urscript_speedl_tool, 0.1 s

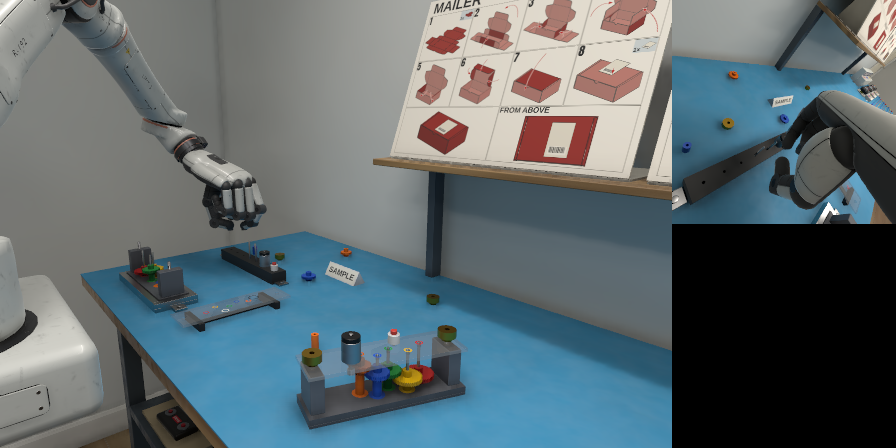R -226 267 1069, 8 100 -3, 95 -8 -30, 5, tips 24 47 154, 25 85 156, 9 61 105, -14 57 94, -30 55 84. Base. Camera 361, 0 23 97, 100 1 0

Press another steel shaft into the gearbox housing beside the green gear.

speedl(in_tool([0.049, 0.017, 0.122, -0.06, 0.01, 0.17]), a=5)
rq_move(250)
set_thumb([-0.010, -0.020, 0.014])
set_index([-0.010, 0.021, 0.014])
set_middle([-0.001, 0.009, 0.031])
set_ring([-0.001, -0.010, 0.031])
set_little([-0.002, 0.000, 0.029])
set_base([0.000, 0.000, 0.00])
